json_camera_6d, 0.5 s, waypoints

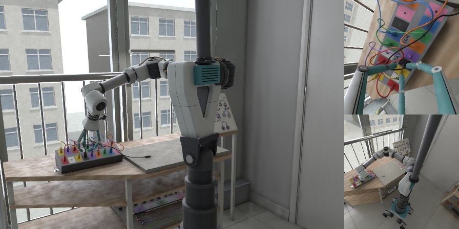R -434 168 1445, -34 77 53, 42 63 -65, 27, tips 0 -20 199, 17 10 200, -17 10 199. Base. Camera 533, -1 -98 -18
{"arm": {"position": [-0.434, 0.168, 1.445], "rotation": [0.844, -0.001, 0.536, 0.416, 0.632, -0.653], "gripper": 0.027, "thumb": [0.000, -0.020, 0.199], "index": [0.017, 0.010, 0.200], "middle": [-0.017, 0.010, 0.199]}, "base": [0.000, 0.000, 0.000]}

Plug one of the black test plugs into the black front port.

{"arm": {"position": [-0.377, 0.114, 1.434], "rotation": [0.802, -0.297, 0.519, 0.598, 0.402, -0.694], "gripper": 0.027, "thumb": [0.000, -0.021, 0.200], "index": [0.017, 0.010, 0.200], "middle": [-0.017, 0.010, 0.199]}, "base": [0.000, 0.000, 0.000]}
